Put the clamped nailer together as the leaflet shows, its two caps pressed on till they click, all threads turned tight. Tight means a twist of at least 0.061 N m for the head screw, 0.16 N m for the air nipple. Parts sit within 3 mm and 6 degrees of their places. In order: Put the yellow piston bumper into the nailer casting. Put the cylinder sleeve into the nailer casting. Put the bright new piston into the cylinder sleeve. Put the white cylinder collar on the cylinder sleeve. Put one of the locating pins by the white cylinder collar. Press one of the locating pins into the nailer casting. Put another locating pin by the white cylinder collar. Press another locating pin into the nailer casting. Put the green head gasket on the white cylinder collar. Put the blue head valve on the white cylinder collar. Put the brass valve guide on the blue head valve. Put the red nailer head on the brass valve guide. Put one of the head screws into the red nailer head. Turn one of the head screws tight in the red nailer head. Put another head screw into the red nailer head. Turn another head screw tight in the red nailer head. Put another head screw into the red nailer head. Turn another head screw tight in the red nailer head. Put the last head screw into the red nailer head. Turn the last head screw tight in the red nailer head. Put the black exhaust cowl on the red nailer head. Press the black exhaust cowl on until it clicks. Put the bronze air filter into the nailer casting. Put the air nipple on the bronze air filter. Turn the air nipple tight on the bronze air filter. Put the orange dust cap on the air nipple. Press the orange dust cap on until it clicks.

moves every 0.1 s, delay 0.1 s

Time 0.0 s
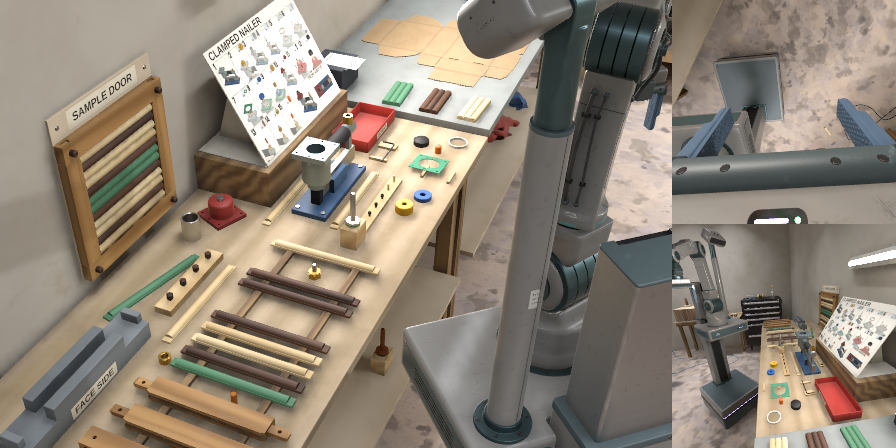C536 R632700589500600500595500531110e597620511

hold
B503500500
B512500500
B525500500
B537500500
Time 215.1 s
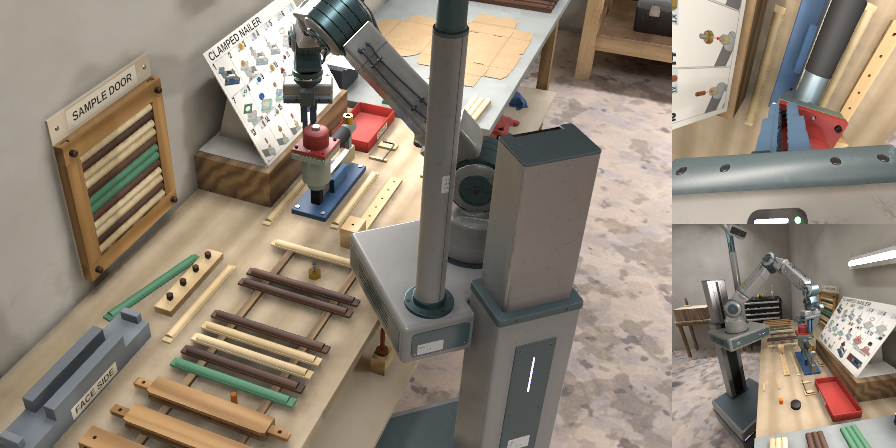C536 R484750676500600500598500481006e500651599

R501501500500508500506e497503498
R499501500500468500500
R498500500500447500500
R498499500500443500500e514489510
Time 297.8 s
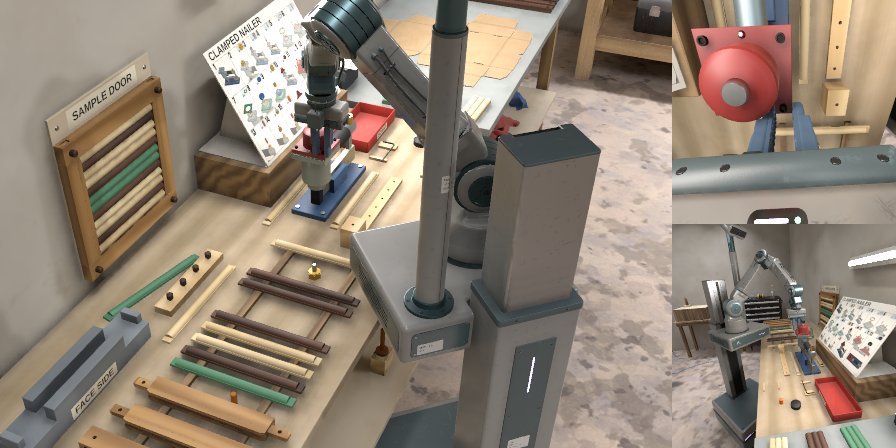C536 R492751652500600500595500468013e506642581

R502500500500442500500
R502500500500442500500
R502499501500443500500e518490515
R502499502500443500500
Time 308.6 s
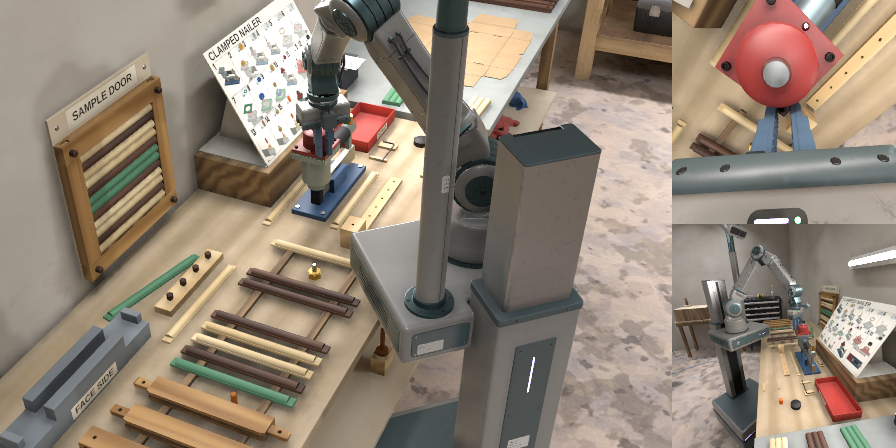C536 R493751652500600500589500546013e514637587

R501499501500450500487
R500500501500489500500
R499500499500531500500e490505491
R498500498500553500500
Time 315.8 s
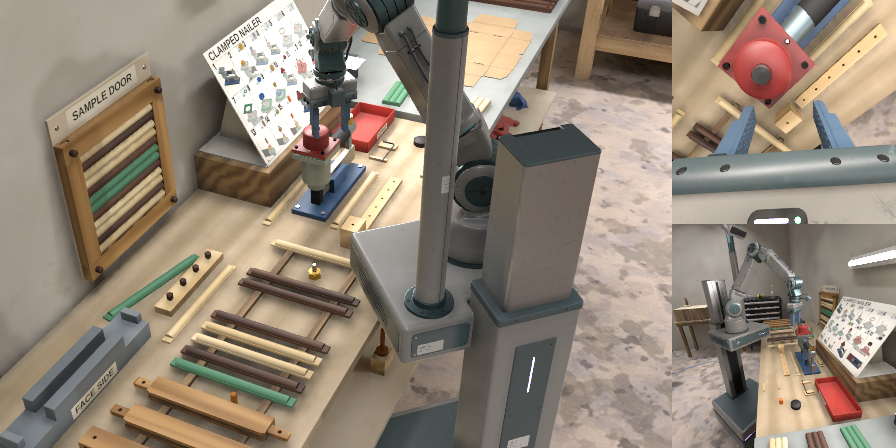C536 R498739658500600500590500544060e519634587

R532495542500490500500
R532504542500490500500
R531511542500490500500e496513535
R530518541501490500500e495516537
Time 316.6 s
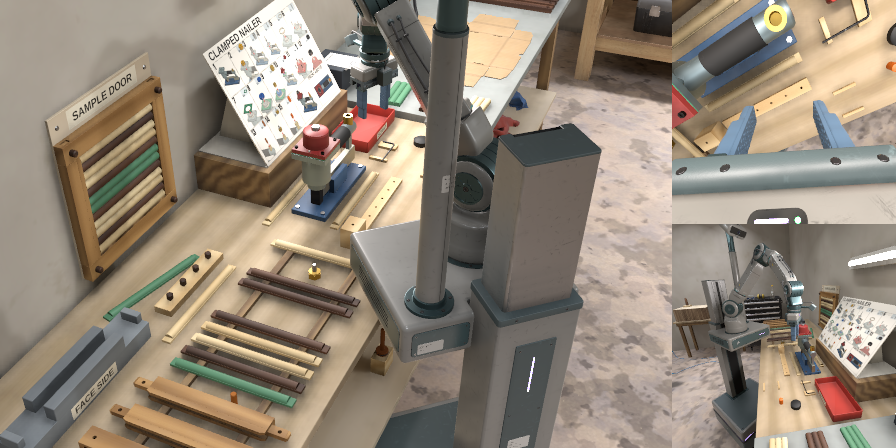C536 R523747692500600499573501568060e520642615

R528525538501491500500
R529525537500491500500
R529526537500491500500e511527538
R529526537501491500500e512529537
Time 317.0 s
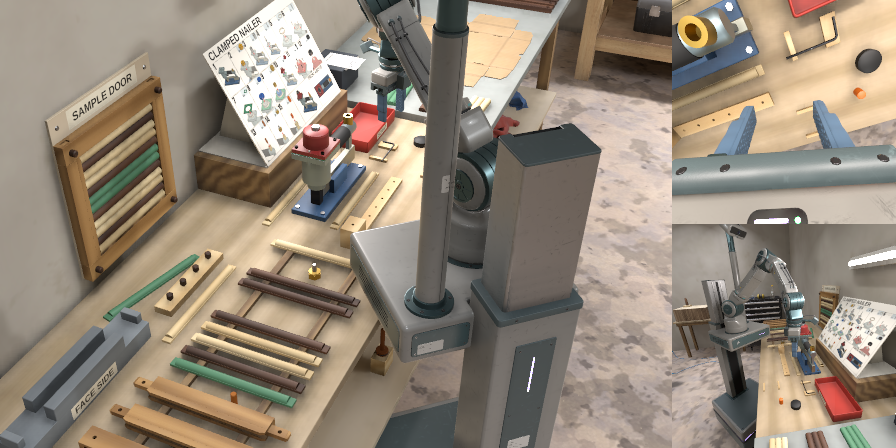C536 R535758708500600499563501578060e524651633

R528526537501490500500
R528525537501490500500
R528526538501491500500
R527528537501491500500
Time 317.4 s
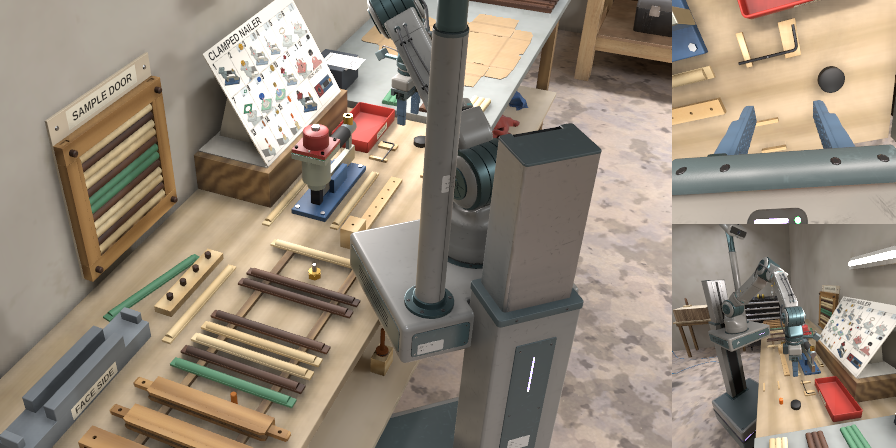C536 R547769724500600500551500586060e531664648

R526531534500492500500
R521531527500493500500
R513530517
R506522508501498500500
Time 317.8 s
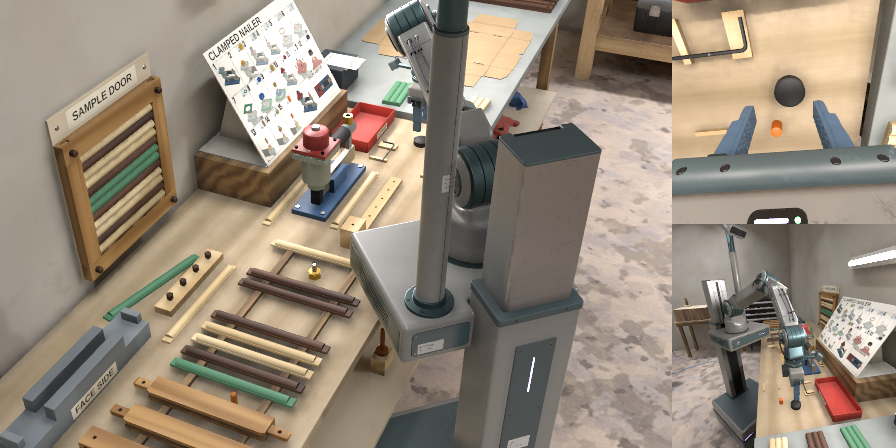C536 R557783737500600499542501591060e542682662

R502511503
Re497503500
hold
hold
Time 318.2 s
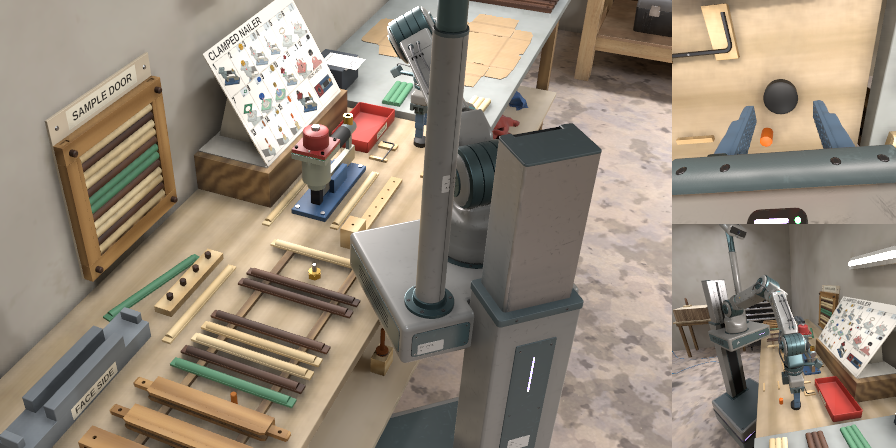C536 R557786738500600500541500591060e542685663

hold
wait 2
R499499500
hold
hold
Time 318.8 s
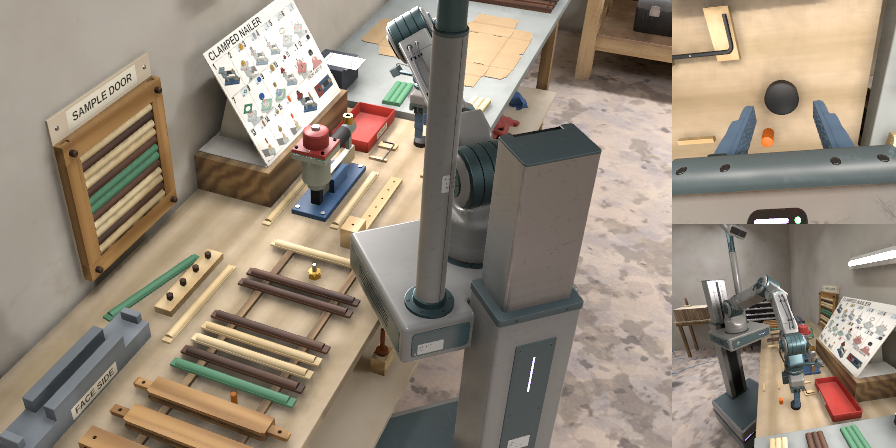C536 R557786738500600500541500591060e541685663

hold
R499510499
R498520498500500500496
R498523498
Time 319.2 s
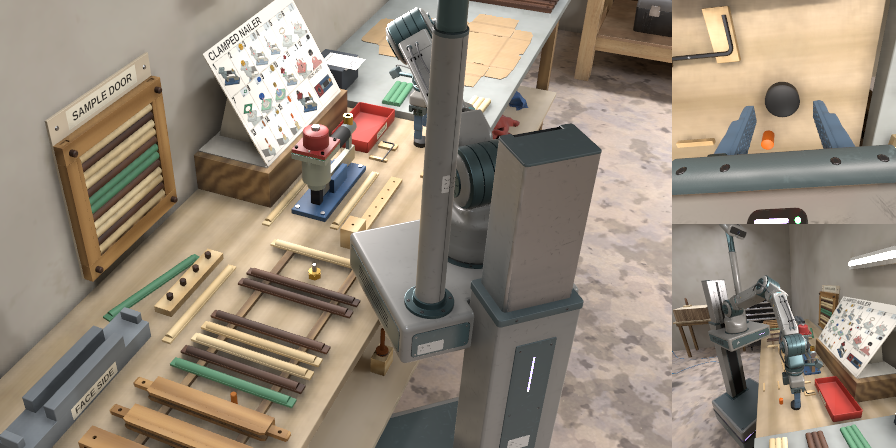C536 R557788738500600500541500591059e541685663

R499518500
R500509500
hold
R500500500
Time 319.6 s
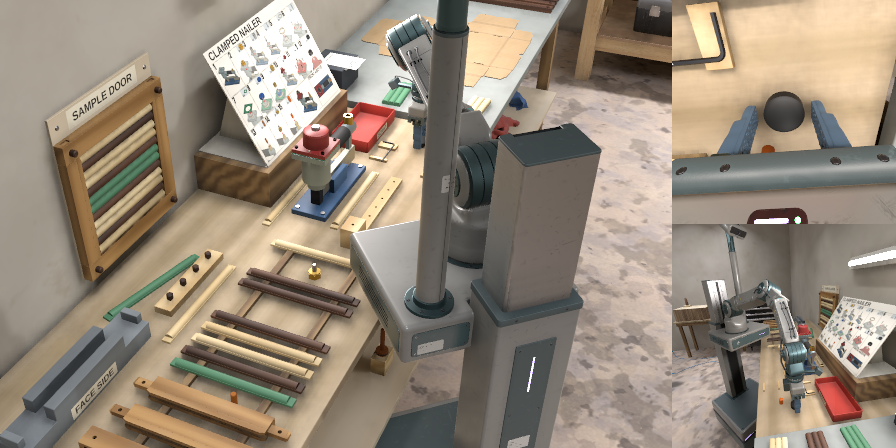C536 R556794738500600500541500591056e541690665

hold
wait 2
R500499500500500500494
hold
R500500500500500500494
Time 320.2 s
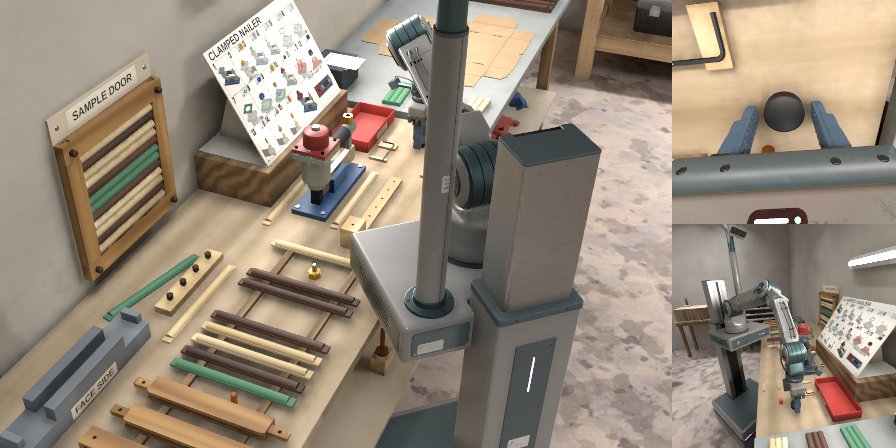C536 R556794738500600500541500591056e541690665

R500500500500500500494
hold
R500500500500500500494
R500500500500500500494
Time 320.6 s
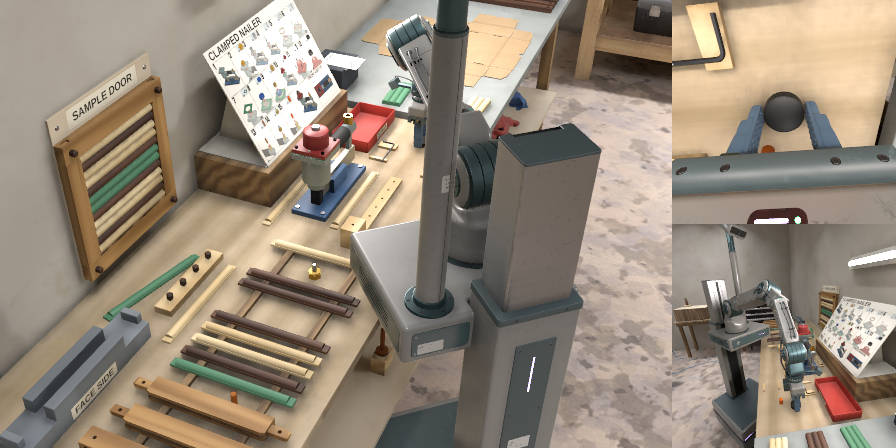C536 R556794738500600500541500591044e541690665

R500500500500500500494
hold
hold
R500500500500500500494
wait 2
R500485500
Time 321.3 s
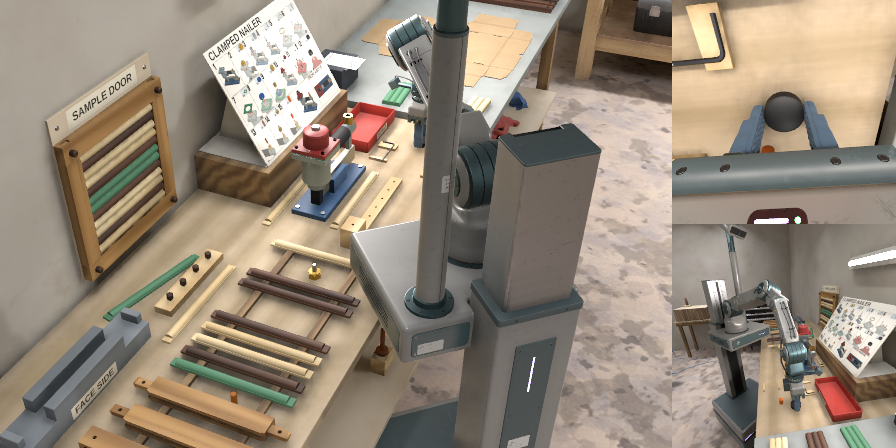C536 R556794738500600500541500591041e541690665

R499470499
R494458493
R488457486e487466482
R479459478e481463476
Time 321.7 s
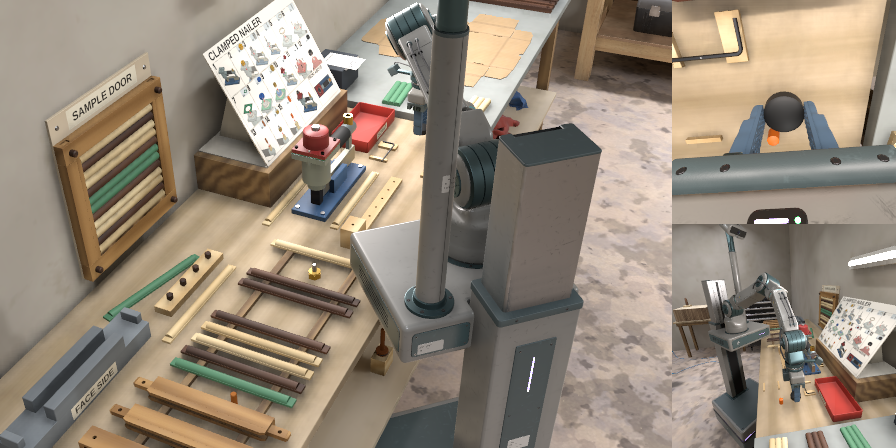C536 R555782736500600500541500591041e541682662

R473464471e478463472
R469469467
R468472465
R467474465
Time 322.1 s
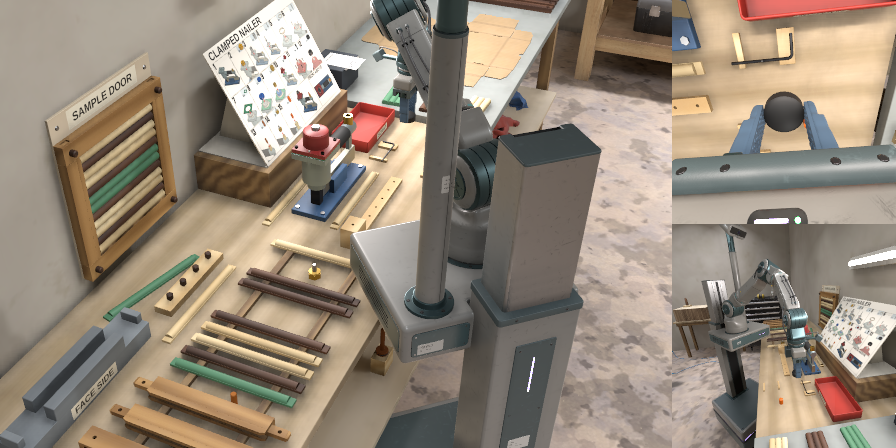C536 R544767724500600500541500591041e532666650

R467474465
R467474465
R467474465e485475463
R467475464
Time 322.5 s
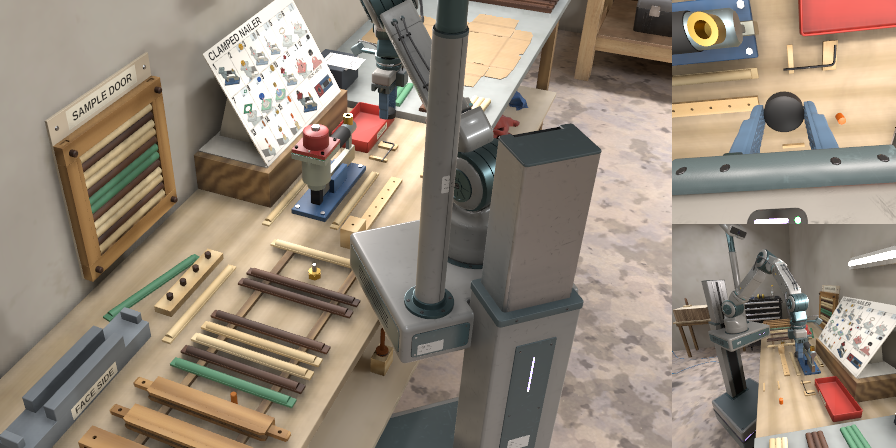C536 R530756709500600500541500591041e526653636

R466475464
R466476464
R466477464
R465478463e496483464
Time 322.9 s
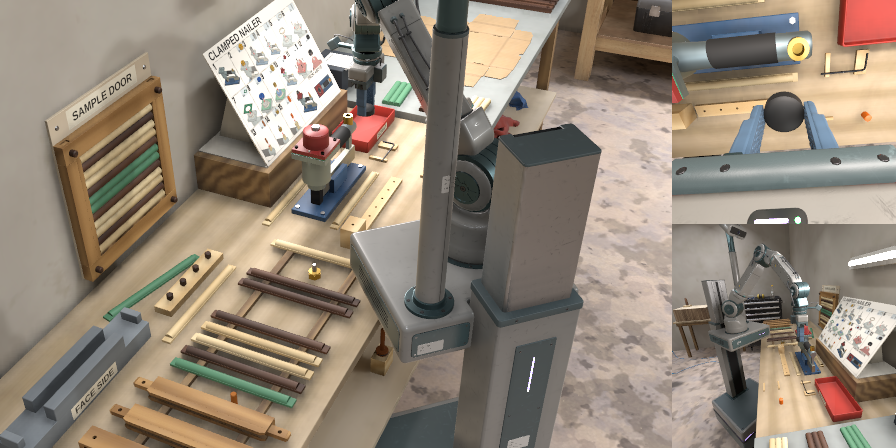C536 R516746694500600500541500591041e522644620

R465477463e497485465
R466477464e500486466
R466479464
R465484463
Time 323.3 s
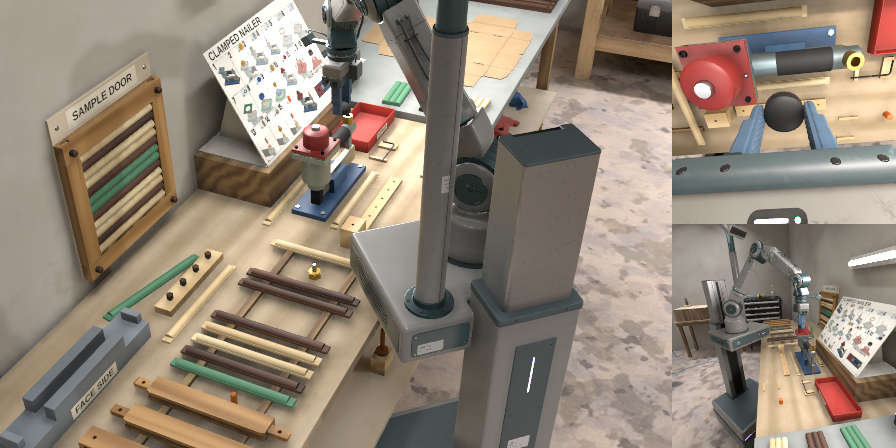C536 R501736678500600500541500591041e521637605

R466490463
R474502473
R485512484
R494511494
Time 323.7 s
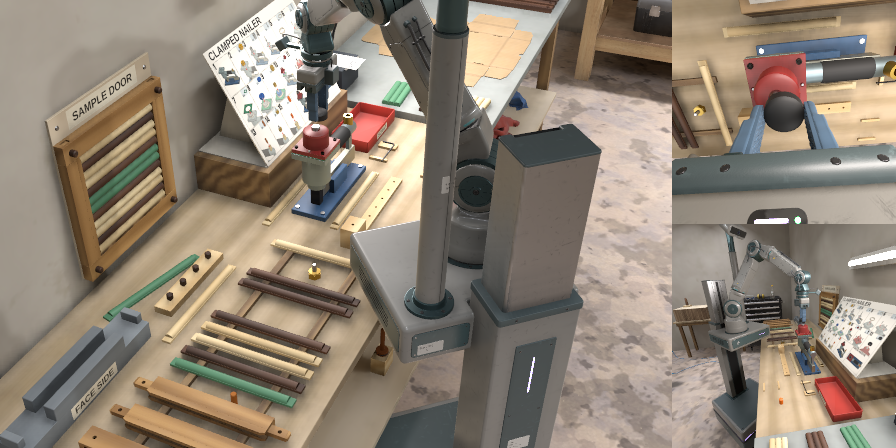C536 R489734665500600500541500591041e522633595

R498504498
hold
hold
hold
R501500500
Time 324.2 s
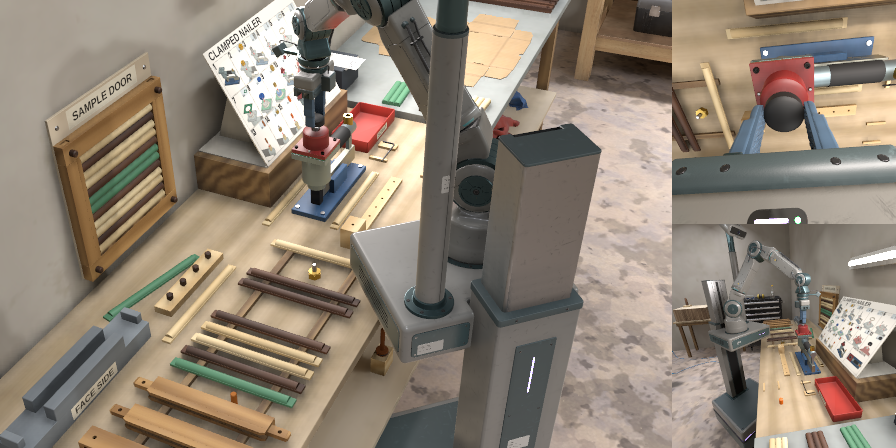C536 R488736664500600500541500591041e521634595

R501501500
R500503500
R500506500
R500509500
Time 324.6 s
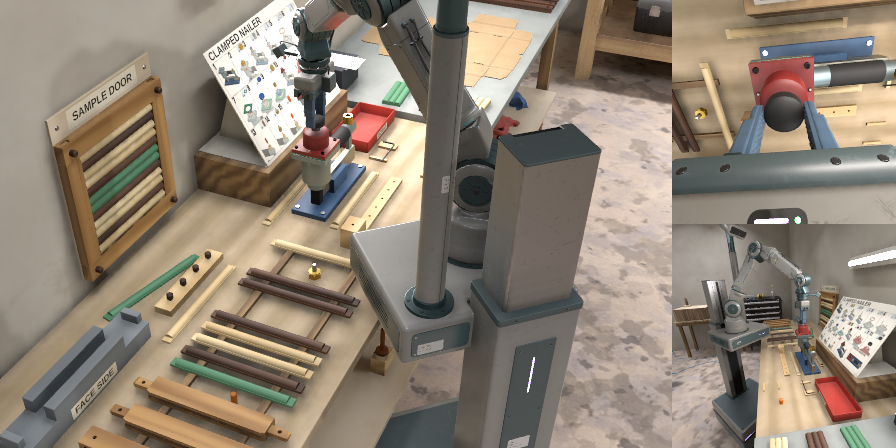C536 R488737664500600500541500591041e520634595

R500508500
R500504500
hold
hold
